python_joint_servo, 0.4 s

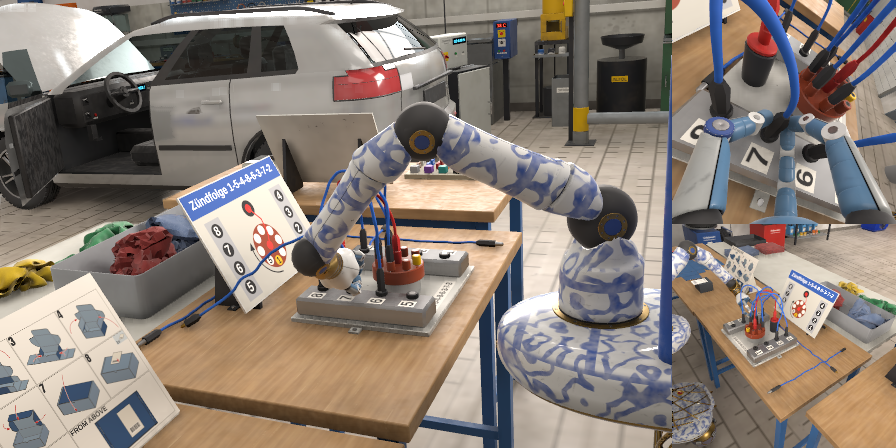R joints -23 53 -15 91 125 -64 50, 575 -107 918, 6 -87 -49, -100 -4 -5, 13, tips 0 -23 146, 8 7 145, -6 8 143. Torso joints 542. Base. Camera -21 1236 1496, 40 -87 -30, -91 -39 -9
arm.servo_j([-0.403, 0.932, -0.265, 1.586, 2.184, -1.112, 0.867])
arm.gripper.move(0.013)
arm.move_thumb(0.000, -0.023, 0.146)
arm.move_index(0.008, 0.007, 0.145)
arm.move_middle(-0.006, 0.008, 0.143)
torso.move(0.542)
base.move(0.000, 0.000, 0.000)

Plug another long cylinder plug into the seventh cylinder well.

arm.servo_j([-0.478, 0.890, -0.243, 1.609, 2.175, -1.178, 0.856])
arm.gripper.move(0.043)
arm.move_thumb(0.000, -0.032, 0.146)
arm.move_index(0.026, 0.015, 0.146)
arm.move_middle(-0.022, 0.014, 0.146)
